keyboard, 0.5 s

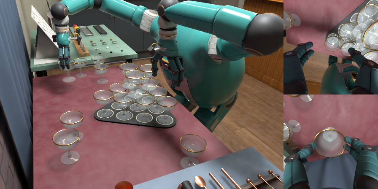R -354 416 1043, -1 100 -1, 13 -1 -99, 71, tips 0 -47 145, 12 42 146, -12 41 146. L 87 356 755, 1 100 1, -62 0 79, 92, tips 0 56 145, 12 -54 147, -12 -54 147. Base. Camera 1290, 1 49 87, 100 -1 0

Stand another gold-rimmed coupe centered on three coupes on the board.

R> d86 r32 s70 q1 x15 L> d32 f14 s84 q4
